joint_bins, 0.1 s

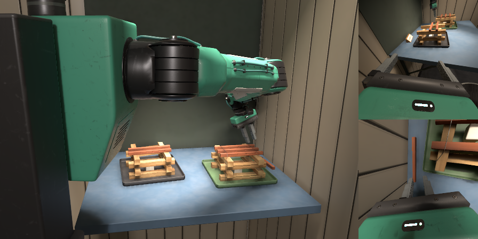R joints 83 44 -103 56 -105 78 -10, 721 -530 103, -1 -35 -94, -47 83 -31, 26. L joints -23 49 -4 120 111 -30 87, 446 242 113, 57 -79 -24, -81 -49 -30, 110. Torso joints 716. Base. Camera -540 -313 510, 96 8 -25, 8 -100 0

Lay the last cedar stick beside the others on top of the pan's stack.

122 122 129 111 131 125 129 60 128 128 128 128 128 128 128 255 128 128 128 128
